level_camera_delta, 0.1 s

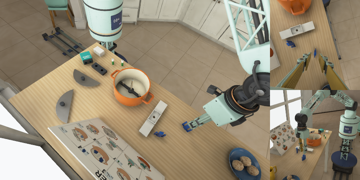R 353 560 167, -1 100 0, 89 0 46, 38. Base. Camera 1539, 10 86 50, 99 -12 0

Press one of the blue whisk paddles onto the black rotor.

R500500500500500499500 B500500500
